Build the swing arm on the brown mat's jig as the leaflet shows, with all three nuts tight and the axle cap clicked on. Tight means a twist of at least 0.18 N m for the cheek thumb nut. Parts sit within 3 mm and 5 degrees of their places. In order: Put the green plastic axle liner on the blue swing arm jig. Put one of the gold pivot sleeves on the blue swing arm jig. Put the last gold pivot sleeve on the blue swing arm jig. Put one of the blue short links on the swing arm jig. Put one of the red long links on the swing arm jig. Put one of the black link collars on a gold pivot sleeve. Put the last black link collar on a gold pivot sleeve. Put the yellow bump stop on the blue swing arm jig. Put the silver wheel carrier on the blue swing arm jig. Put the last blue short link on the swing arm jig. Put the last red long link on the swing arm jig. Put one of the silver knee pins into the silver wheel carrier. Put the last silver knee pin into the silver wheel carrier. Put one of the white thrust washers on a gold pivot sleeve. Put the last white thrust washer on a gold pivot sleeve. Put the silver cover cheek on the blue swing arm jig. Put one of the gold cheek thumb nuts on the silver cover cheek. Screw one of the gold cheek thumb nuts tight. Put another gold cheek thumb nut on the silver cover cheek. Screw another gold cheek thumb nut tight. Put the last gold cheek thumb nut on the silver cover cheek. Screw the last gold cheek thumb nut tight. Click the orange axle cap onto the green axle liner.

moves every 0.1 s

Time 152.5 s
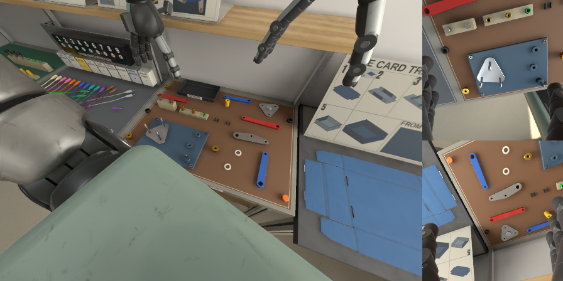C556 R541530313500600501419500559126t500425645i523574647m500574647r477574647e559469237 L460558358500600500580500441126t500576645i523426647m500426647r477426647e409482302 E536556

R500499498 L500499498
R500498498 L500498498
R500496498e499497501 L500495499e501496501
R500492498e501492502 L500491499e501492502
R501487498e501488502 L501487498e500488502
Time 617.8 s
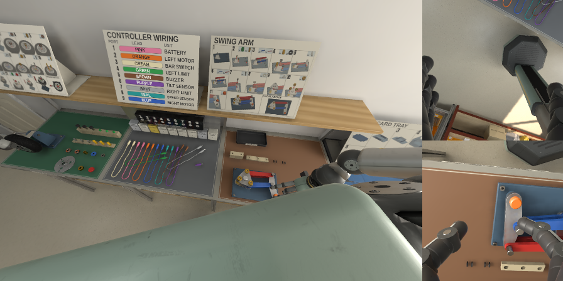C556 R598670294496600501400496498059t500461645i523601630m500537647r477603629e642540269 L379558283500600500597500523126t500576645i523426647m500426647r477426647e388482208 E487556

R502495499i500501499
R501498499
Ri500503497
hold
hold
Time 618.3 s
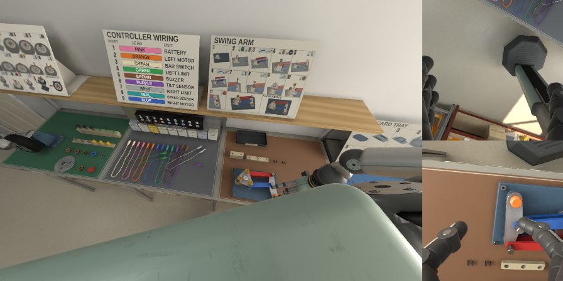C556 R599670294496600501400496498059t500461645i523601631m500537647r477603629e642539268 L379558283500600500597500523126t500576645i523426647m500426647r477426647e388482208 E487556

hold
R500499499
hold
hold
hold
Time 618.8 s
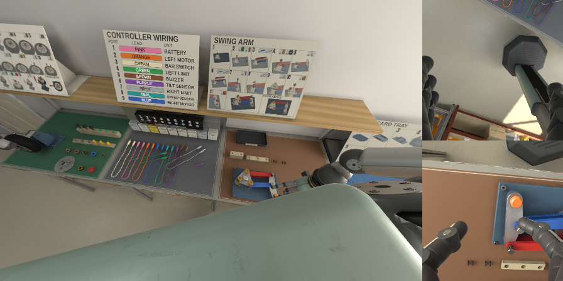C556 R599670294496600501400496498059t500461645i523601631m500537647r477603629e642539268 L379558283500600500597500523126t500576645i523426647m500426647r477426647e388482208 E487556

done
